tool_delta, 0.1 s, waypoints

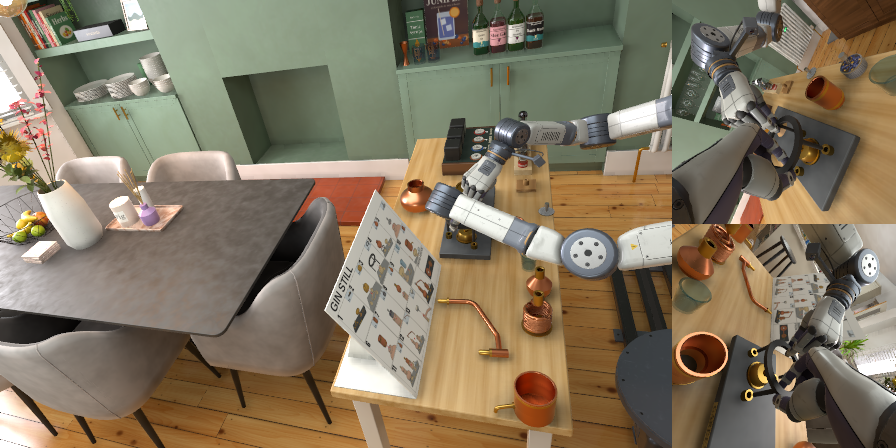R 236 791 1086, -32 94 16, -67 -10 -73, 0, tips 15 37 124, 16 58 126, 6 45 63, -10 43 56, -22 42 50. L 168 794 1012, -19 93 31, -67 11 -73, 1, tips 16 -35 124, 17 -57 126, 6 -45 63, -10 -43 56, -22 -42 50. Base. Camera 899, -13 58 81, 98 21 0

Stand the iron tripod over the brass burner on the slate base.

R507498514500500499499t500513496i502484494m500500500r500500500l501499501 L504502514500499500499t502487496i502514495m500500500r500500500l501501501 B500500500
